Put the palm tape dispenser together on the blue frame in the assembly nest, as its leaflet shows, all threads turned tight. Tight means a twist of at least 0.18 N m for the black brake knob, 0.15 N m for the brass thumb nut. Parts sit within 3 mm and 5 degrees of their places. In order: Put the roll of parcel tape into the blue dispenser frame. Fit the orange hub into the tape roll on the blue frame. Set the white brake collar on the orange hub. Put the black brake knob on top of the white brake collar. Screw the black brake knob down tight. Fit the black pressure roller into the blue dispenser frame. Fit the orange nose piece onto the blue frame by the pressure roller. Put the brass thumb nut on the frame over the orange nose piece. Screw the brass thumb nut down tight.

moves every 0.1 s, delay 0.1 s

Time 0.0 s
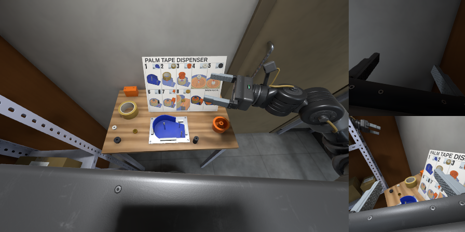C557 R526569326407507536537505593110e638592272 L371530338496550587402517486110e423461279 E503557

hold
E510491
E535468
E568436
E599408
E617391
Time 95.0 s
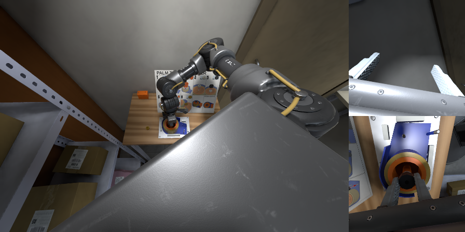C560 R493668337499600500520500402031e539573367 L499432353547502588570560461110e434469253 E464560

hold
hold
hold
R500500499500501500511
hold
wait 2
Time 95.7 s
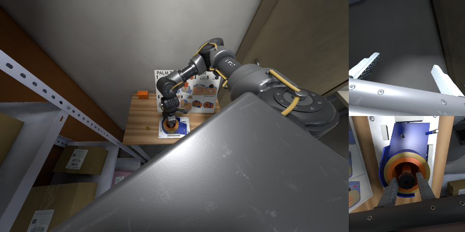C560 R493668336499600500518500402042e539573368 L499432353547502588570560461110e434469253 E464560

R501494500500499500500
R502484500500496500500
R507479497500486502500
R516481493500472505500e523485505
R523488490501461507500
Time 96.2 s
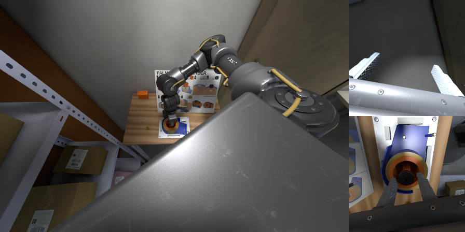C560 R495662336498600499531500405042e544568369 L499432353547502588570560461110e434469253 E464560

R524493490503456508500
R523498490504456508500
R522500491505456508500
R520500491506456508500
R519501491507456508500
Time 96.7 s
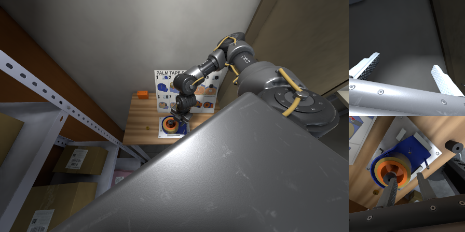C560 R507659331484599499588513454042e564570367 L499432353547502588570560461110e434469253 E464560

R519501491508456509500e549504486
R519502492510457509500e549502484
R519502492511457509500
R518502492512458509500
R518502492513458509500
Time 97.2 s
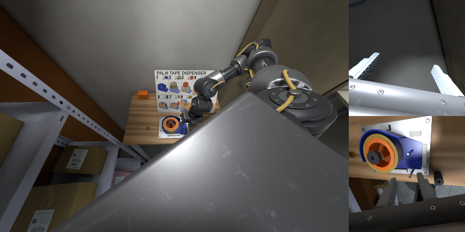C560 R515660327472596498593527524042e584571361 L499432353547502588570560461110e434469253 E464560

R519503491515458509500
R520504491516458509500
R520504491517459509500
R521506491517460509500
R522508490518461509500
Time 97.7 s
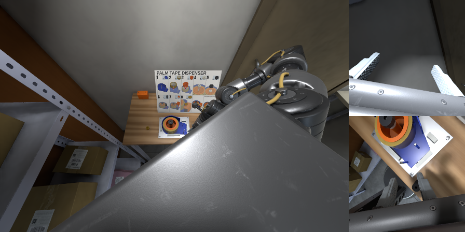C560 R526662322459591498540520589042e610569345 L499432353547502588570560461110e434469253 E464560

R519510492516467508500
R515512494513475507500
R509512496508484505500
R505511497504493502500
R501508499
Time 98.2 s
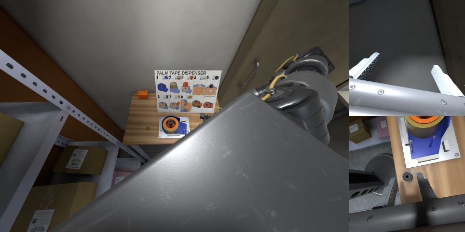C560 R534667318450587497496501600042e616567339 L499432353547502588570560461110e433469254 E464560

hold
hold
hold
R496508499
R493516499
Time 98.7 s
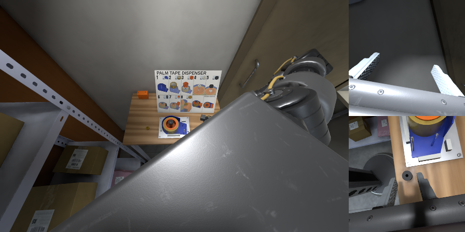C560 R534669318450587497494500600042e616569339 L499432353547502588570560461110e434469253 E464560

R491520499500499500500e485518508
R492518499
R493513500
R496509499
R498504499
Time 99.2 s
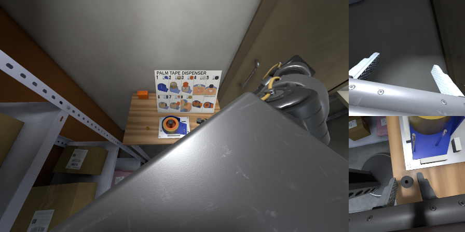C560 R531678318450587496493500600042e610577342 L499432353547502588570560461110e434469253 E464560

R499502499
hold
R500500500500500500460
R500500500500500500460
R500500500500500500462
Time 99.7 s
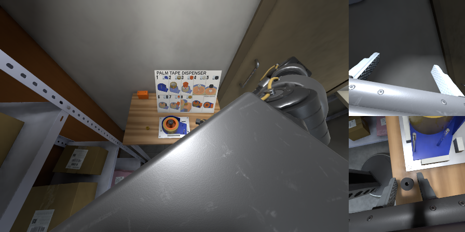C560 R530679318450587496493500600038e609578342 L499432353547502588570560461110e434469253 E464560

hold
hold
hold
R500493500500501500500
R499482500
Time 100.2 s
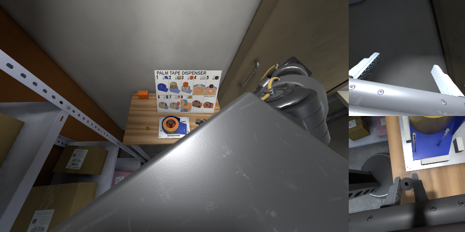C560 R530679318450587497493500600023e609578342 L499432353547502588570560461110e434469253 E464560

R494469502500505500500
R485459506500510500500
R475456510500513500500
R467461512500514500500
R466471513500513500500
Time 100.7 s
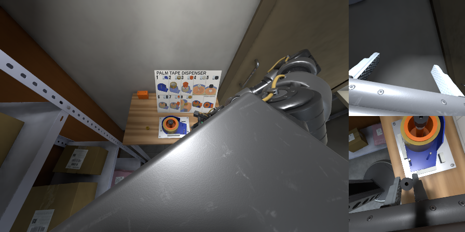C560 R521659322450587505511500599023e609571345 L499432353547502588570560462110e433469254 E464560

R470483512500509500500
R480495508500505500500
R490504503
R497506500
R500503499
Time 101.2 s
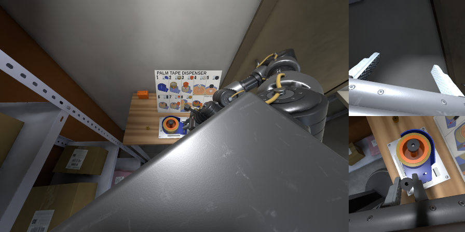C560 R512656325451587510520500598023e602575349 L499432353547502588570560461110e434469253 E464560

hold
hold
hold
hold
R499502499
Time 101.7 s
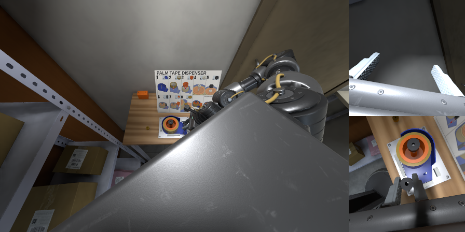C560 R512657325451587510520500598023e602575349 L499432353547502588570560461110e434469253 E464560

R499505498
R499506498
R499505499
R499504500
R499506500
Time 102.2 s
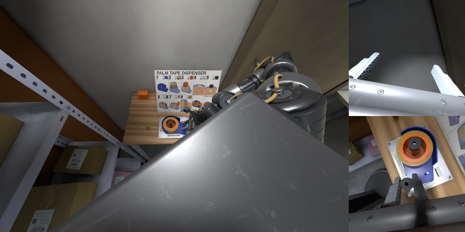C560 R512659325451587510520500598023e601577349 L499432353547502588570560461110e434469253 E464560

R500508500
R501510500e496504500
R500514500
R499518500
R500521499
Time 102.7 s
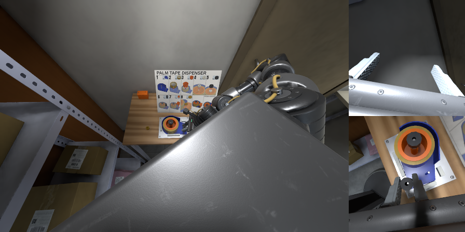C560 R512666325451587510520500598023e600580349 L499432353547502588570560461110e434469253 E464560

R500520500
R500518500
R500517500
R500514500
R500509500
